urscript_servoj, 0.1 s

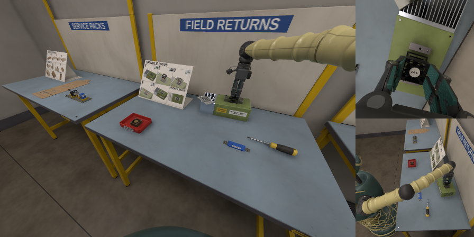R joints 125 14 45 62 -43 -81 -56, 930 -104 151, 0 0 -100, 100 -7 0, 49. Torso joints 413. Base. Camera 134 26 477, 77 24 -59, 30 -95 0
servoj([2.1825, 0.2438, 0.7889, 1.0805, -0.7537, -1.4080, -0.9754])
rq_move(143)
set_torso([0.413])
set_base([0.000, 0.000, 0.0000])

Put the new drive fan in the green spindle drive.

servoj([2.1783, 0.2449, 0.7861, 1.0857, -0.7549, -1.3998, -0.9750])
rq_move(172)
set_base([0.000, 0.000, 0.0001])
